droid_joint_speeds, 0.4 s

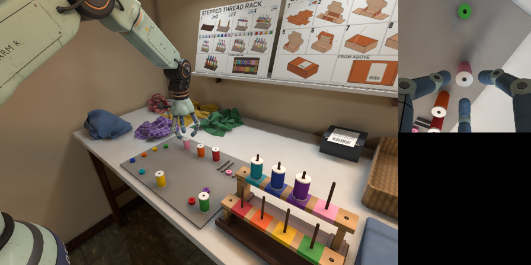R joints -12 45 79 -2 49 13, 564 121 864, 0 0 -100, 100 0 0, 44, tips 0 -30 146, 26 15 146, -26 15 146. Torso joints 274. Base. Camera 108 -431 1228, 62 64 -46, 69 -72 -8

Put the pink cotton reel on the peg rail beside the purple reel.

[0.00, 0.01, 0.00, 0.00, -0.01, 0.00, 0.69, 0.000, 0.000, 0.000, 0.000, 0.000, 0.000, 0.000, 0.000, 0.000, 0.000, 0.000, 0.000, 0.000]
